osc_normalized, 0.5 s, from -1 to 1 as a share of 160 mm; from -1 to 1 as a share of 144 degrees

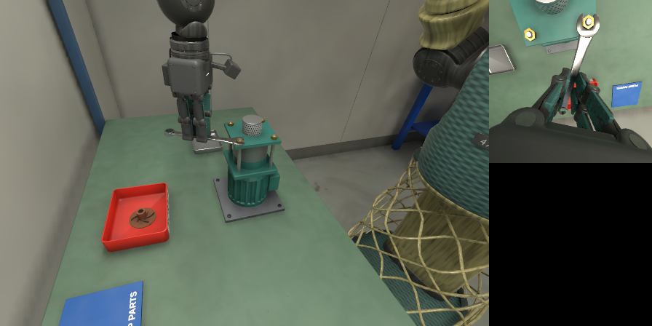R 764 -275 982, 1 1 -100, 58 81 1, 13. Camera 869 151 1234, -37 -70 -61, -90 43 5

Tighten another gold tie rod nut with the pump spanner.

[0.110, -0.001, 0.014, 0.001, 0.000, 0.019, 1.00]
